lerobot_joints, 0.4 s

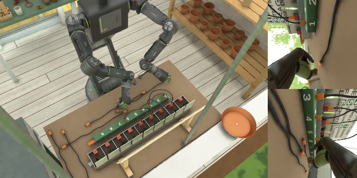R joints 86 13 -129 90 39 -95 77, 520 -204 848, 2 -79 -62, 100 1 2, 10, tips 15 29 124, 15 65 126, 6 43 74, -10 40 66, -21 39 60. L joints 87 17 -132 97 37 -95 80, 498 224 841, 3 79 -61, -100 3 -1, 12, tips 15 -28 125, 15 -65 125, 7 -44 74, -10 -40 66, -22 -39 60. Torso joints 444. Base. Camera 1141 -536 2206, -43 31 -85, 55 83 3
{"right_j1.pos": 86.3, "right_j2.pos": 13.5, "right_j3.pos": -129.2, "right_j4.pos": 90.3, "right_j5.pos": 39.0, "right_j6.pos": -94.5, "right_j7.pos": 77.0, "right_grip.pos": 11, "right_thumb_x.pos": 15.3, "right_thumb_y.pos": 28.8, "right_thumb_z.pos": 124.4, "right_index_x.pos": 15.5, "right_index_y.pos": 65.4, "right_index_z.pos": 125.7, "right_middle_x.pos": 5.9, "right_middle_y.pos": 43.0, "right_middle_z.pos": 73.9, "right_ring_x.pos": -9.8, "right_ring_y.pos": 40.1, "right_ring_z.pos": 66.0, "right_little_x.pos": -21.4, "right_little_y.pos": 39.2, "right_little_z.pos": 59.5, "left_j1.pos": 86.6, "left_j2.pos": 16.9, "left_j3.pos": -131.5, "left_j4.pos": 96.7, "left_j5.pos": 36.6, "left_j6.pos": -95.4, "left_j7.pos": 79.9, "left_grip.pos": 12, "left_thumb_x.pos": 14.9, "left_thumb_y.pos": -27.8, "left_thumb_z.pos": 124.5, "left_index_x.pos": 15.1, "left_index_y.pos": -65.2, "left_index_z.pos": 124.9, "left_middle_x.pos": 6.6, "left_middle_y.pos": -43.8, "left_middle_z.pos": 73.9, "left_ring_x.pos": -9.7, "left_ring_y.pos": -40.2, "left_ring_z.pos": 66.0, "left_little_x.pos": -21.5, "left_little_y.pos": -39.2, "left_little_z.pos": 59.7, "t1.pos": 443.6, "forward.pos": 0.0, "left.pos": 0.0, "turn_left.pos": 0.0}

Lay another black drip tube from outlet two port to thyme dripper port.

{"right_j1.pos": 80.3, "right_j2.pos": 13.1, "right_j3.pos": -126.2, "right_j4.pos": 86.1, "right_j5.pos": 34.0, "right_j6.pos": -94.9, "right_j7.pos": 75.4, "right_grip.pos": 10, "right_thumb_x.pos": 15.3, "right_thumb_y.pos": 29.2, "right_thumb_z.pos": 124.4, "right_index_x.pos": 15.0, "right_index_y.pos": 64.8, "right_index_z.pos": 125.6, "right_middle_x.pos": 5.7, "right_middle_y.pos": 43.2, "right_middle_z.pos": 74.2, "right_ring_x.pos": -9.8, "right_ring_y.pos": 40.1, "right_ring_z.pos": 65.6, "right_little_x.pos": -21.1, "right_little_y.pos": 39.3, "right_little_z.pos": 58.8, "left_j1.pos": 81.9, "left_j2.pos": 18.4, "left_j3.pos": -129.7, "left_j4.pos": 95.2, "left_j5.pos": 29.9, "left_j6.pos": -94.3, "left_j7.pos": 77.4, "left_grip.pos": 12, "left_thumb_x.pos": 14.7, "left_thumb_y.pos": -27.6, "left_thumb_z.pos": 124.1, "left_index_x.pos": 15.0, "left_index_y.pos": -65.7, "left_index_z.pos": 124.9, "left_middle_x.pos": 6.6, "left_middle_y.pos": -43.9, "left_middle_z.pos": 73.2, "left_ring_x.pos": -9.8, "left_ring_y.pos": -40.2, "left_ring_z.pos": 66.0, "left_little_x.pos": -21.3, "left_little_y.pos": -39.2, "left_little_z.pos": 59.9, "t1.pos": 442.5, "forward.pos": 0.0, "left.pos": 0.0, "turn_left.pos": 0.0}
